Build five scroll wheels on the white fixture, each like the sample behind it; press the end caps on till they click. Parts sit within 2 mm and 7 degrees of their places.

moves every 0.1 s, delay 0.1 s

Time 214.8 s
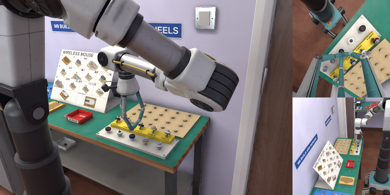C524 R481614451500600500535500594000t500496699i507504699m494503700e535546379

R499510499
R499508500
R499507500
R499505500
R499504500
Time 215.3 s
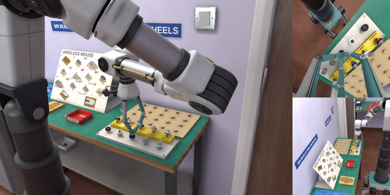C524 R481619451500600500535500594000t500496699i507504699m494503700e534547378

R499503500
hold
hold
hold
R498500500
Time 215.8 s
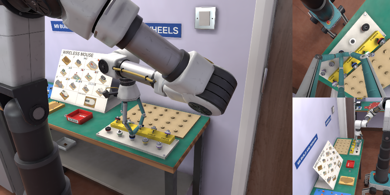C524 R481620451500600500535500594000t500496699i507504699m494503700e534548377

R498502500t500519492i476486488m525486487
R498504500t500529485i463479478m537478477
R499506499t500533483i459477475m541476474
R499508499
R499510499m541476474
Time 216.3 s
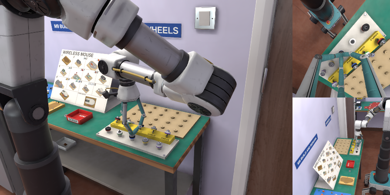C524 R481620451501600500535499594000t500496699i506504699m494503699e533548377

R499513499i459476475
R499514500
R499515500
R499515499499500501500
hold
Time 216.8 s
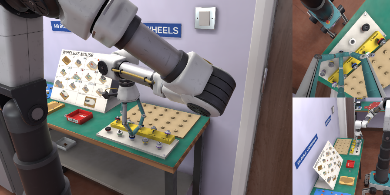C524 R481621451501600501535499594000t500496699i506503699m494503699e533548377

R499515499
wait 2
R499511499
R499507499
R499503499
R499500499
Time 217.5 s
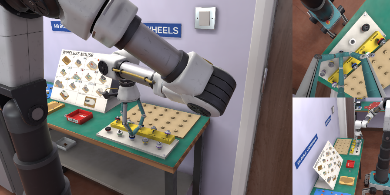C524 R481621451500600501535499594000t500496699i506503699m494503699e533548377

R499498499
R499496499
R498495499
R498494499
hold
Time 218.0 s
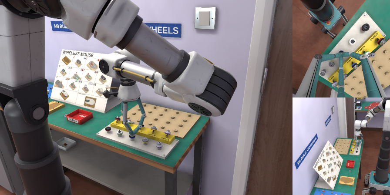C524 R481620451500600500535500594000t500496699i506504699m494503700e533548377

hold
hold
hold
R498501500
R498502500
R498503500
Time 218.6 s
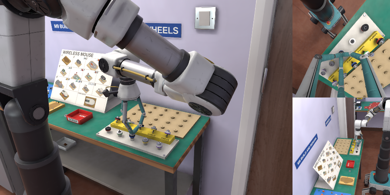C524 R481619451500600500535500594000t500496699i506504699m494503700e534548377

R499503499t500532484i460477475
Rt500522489i470482483m531483482
Rt500503497i491494495m509495494
Rt500489500i506503500m494504499
Rt500487502i509505501m490506501
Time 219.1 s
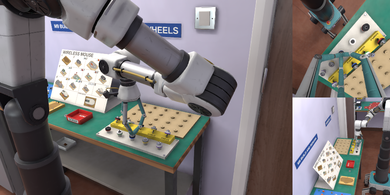C524 R481620451500600500535500594000t500496698i506503699m495503699e533548377

Rm491506502
Rt500496501
Ri501501500
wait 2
R498490503500498500500
R498482507500495500500i501500500
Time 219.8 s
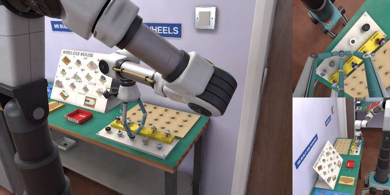C524 R481620451500600500535500594020t500484699i514508699m486508700e533548377

R497479516500489500500
R496483525500484499500e504490527
R495488533500480499500
R495492537500479500500
R494495538500478500500
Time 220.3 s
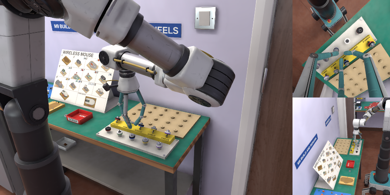C524 R481614459500600500519500598020t500484699i515508699m486508700e534545386

R495496539500478500500
R495498539500478500500
R495500539500479500500
R495504537501479500500
R495507534501480500500
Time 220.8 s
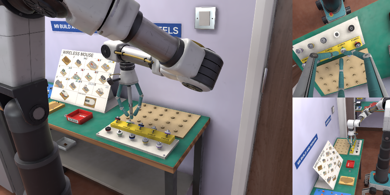C524 R479613476500600499486501599020t500484699i515508699m486508700e532542402

R496511524501485500500
R497514514500491500500
R499513506
R499510502
R499505500
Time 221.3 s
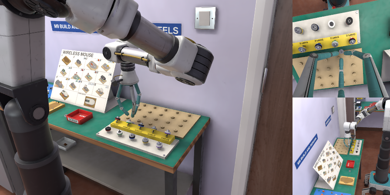C524 R479618486500600499467500594020t500484699i515508699m486508700e529542409

hold
hold
hold
R498506499
R498512499
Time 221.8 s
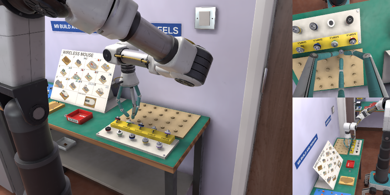C524 R479619486500600500467500594020t500484699i515508699m486508700e528542409

R498516499
R499515500501500500500
R500512500
R499509500
hold
